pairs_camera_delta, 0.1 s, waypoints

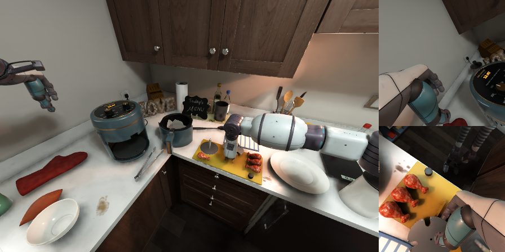R 266 156 792, 31 22 93, -32 94 -11, 18, tips 22 31 153, 23 85 155, 8 54 93. L -549 -95 499, -13 66 74, 51 69 -52, 49, tips 22 -23 153, 30 -93 154, 6 -93 154. Base. Head 0 36. Camera 1546, 0 -81 -59

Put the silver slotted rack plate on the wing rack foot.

R: position x=+3 y=-3 z=+4 rotation rx=+0.1 ry=+0.0 rz=+0.0 grip=+1 thumb thumb_x=+0 thumb_y=+1 thumb_z=+0 index index_x=+0 index_y=+1 index_z=-1 middle middle_x=+0 middle_y=-1 middle_z=+0 | L: position x=+0 y=+0 z=+0 rotation rx=+0.1 ry=+0.0 rz=+0.0 grip=-1 thumb thumb_x=+0 thumb_y=+0 thumb_z=+0 index index_x=+0 index_y=+0 index_z=+0 middle middle_x=+0 middle_y=+0 middle_z=+0 | base forward=+0 left=+1 turn_left=+0.0 | head pan=-0.8 tilt=+0.1
